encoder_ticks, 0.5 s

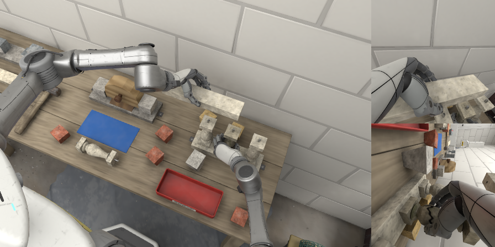R joints 21 49 -43 80 -58 21 37, 672 -251 106, 82 6 -57, -7 100 0, 41, tips 13 19 134, 25 78 135, 6 76 136, -11 72 131. L joints 69 32 -57 88 -134 53 -90, 690 -110 334, 5 -65 -76, -100 -7 -1, 52, tips 12 -12 134, 25 -81 135, 6 -81 136, -12 -81 131. Torso joints 818. Base. Camera 115 -332 1243, 43 21 -88, 46 -89 1
2292,2607,1556,2954,1384,2291,2465,41,13,19,134,25,78,135,6,76,136,-11,72,131,2831,2413,1395,3055,525,2654,1028,52,12,-12,134,25,-81,135,6,-81,136,-12,-81,131,818,0,0,2048

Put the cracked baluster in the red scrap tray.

2306,2695,1519,3060,1361,2245,2565,26,15,51,126,23,59,130,7,63,132,-11,67,131,2833,2417,1397,3062,527,2659,1030,37,13,-46,127,24,-62,131,6,-70,132,-12,-77,130,818,0,0,2048
